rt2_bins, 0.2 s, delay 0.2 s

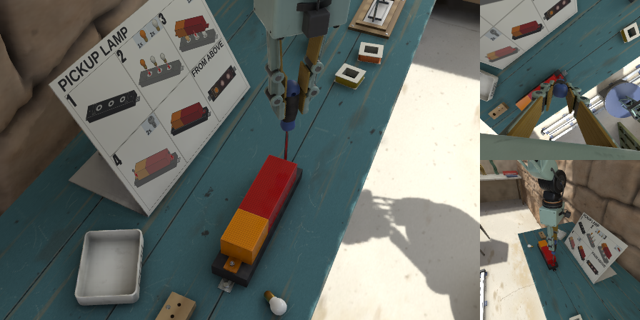R 829 401 204, 0 0 -100, -70 -71 0, 30. Camera 623 1046 801, 28 -60 -75, -90 -43 0

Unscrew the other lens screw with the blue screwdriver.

0 127 128 128 128 128 192 255
